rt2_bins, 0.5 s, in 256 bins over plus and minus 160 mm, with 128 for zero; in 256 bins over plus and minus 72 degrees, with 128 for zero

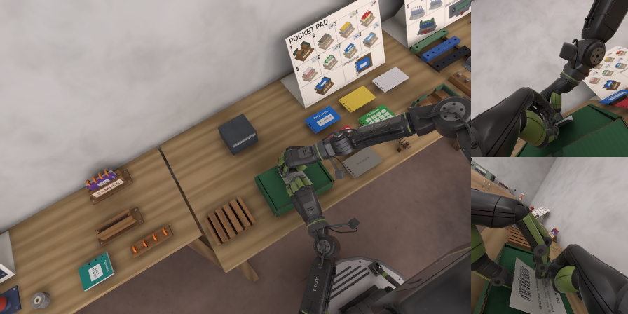R 550 82 84, 12 47 -87, 41 78 48, 0, tips 13 54 118, 21 47 124, 2 48 124, -12 49 122, -28 51 110. L 484 61 109, 79 -22 -57, -58 2 -81, 23, tips 14 -25 124, 21 -62 125, 4 -63 126, -13 -63 122, -27 -65 109. Base. Camera 187 324 1070, 46 -12 -88, -49 -86 -15

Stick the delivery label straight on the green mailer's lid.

0 128 128 128 128 128 128 253 125 116 134 130 135 132 127 132 130 128 128 128 128 128 128 126 128 129 128 128 128 205 129 125 128 128 128 128 128 128 128 128 128 128 128 128 128 128 128 128
